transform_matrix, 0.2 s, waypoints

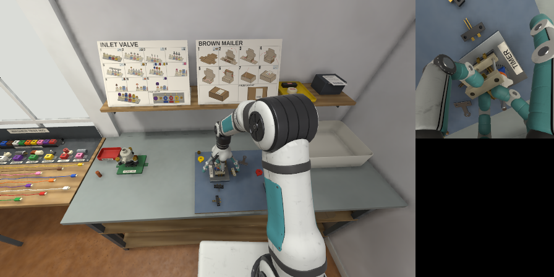R 551 130 129, -5 1 -100, 100 8 -5, 17, tips 0 -16 131, 91 -29 145, 11 13 132, -10 13 132, -90 -29 145. Base. Camera 24 189 857, 71 1 -71, 2 -100 0
matrix: -0.080 0.996 -0.048 0.551 0.997 0.080 0.006 0.130 0.010 -0.048 -0.999 0.129; gripper: 0.017; thumb: 0.000 -0.016 0.131; index: 0.091 -0.029 0.145; middle: 0.011 0.013 0.132; ring: -0.010 0.013 0.132; little: -0.090 -0.029 0.145
base: 0.000 0.000 0.000

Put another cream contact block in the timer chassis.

matrix: -0.079 0.996 -0.049 0.551 0.997 0.080 0.006 0.130 0.010 -0.048 -0.999 0.109; gripper: 0.003; thumb: 0.000 -0.015 0.131; index: 0.090 -0.029 0.145; middle: 0.008 0.012 0.130; ring: -0.007 0.011 0.130
